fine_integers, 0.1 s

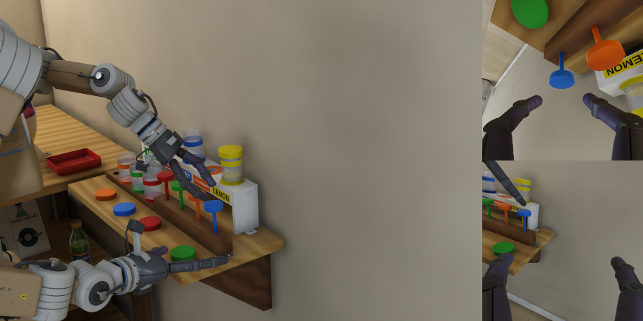R 329 -197 113, 94 26 -21, 29 -94 16, 126, tips 0 -74 146, 0 74 147. L 480 -14 143, 46 -46 -75, 71 71 0, 53, tips 0 35 146, 0 -35 146. Base. Camera -221 -1208 741, 52 78 -36, 82 -57 -4
32906,-19688,11299,-23431,-5117,-19277,12610,0,-7438,14612,0,7363,14674,48023,-1359,14310,9440,22687,-3504,5341,0,3510,14595,0,-3491,14630,0,0,0

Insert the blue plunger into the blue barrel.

32920,-19716,11283,-23436,-5128,-19281,12610,0,-7436,14613,0,7360,14675,48541,-1897,12265,9421,22683,-3506,5373,0,3475,14604,0,-3457,14639,-1,22,-5
